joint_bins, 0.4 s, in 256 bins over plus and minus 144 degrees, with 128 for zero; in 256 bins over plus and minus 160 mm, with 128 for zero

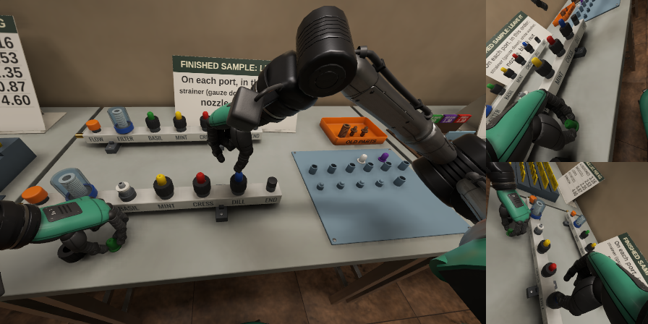R joints 71 54 -42 137 73 -90 37, 392 -97 167, 0 0 -100, 82 57 0, 13, tips 15 27 125, 15 67 125, 7 43 74, -10 40 66, -22 39 60. L joints 120 78 -125 135 86 -40 -3, 382 154 16, -1 -2 -100, -54 84 -1, 13, tips 15 -32 125, 24 -60 126, 6 -60 126, -10 -40 66, -22 -39 59. Torso joints 220. Base. Head -19 36. Camera 149 -28 408, 67 -26 -69, -32 -95 5

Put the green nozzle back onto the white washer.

128 128 128 128 128 128 128 34 128 128 128 128 128 128 128 128 128 128 128 128 128 128 128 128 128 128 128 128 128 128 0 129 119 126 127 130 127 128 131 127 128 128 126 128 128 126 128 128 128 128 128 128
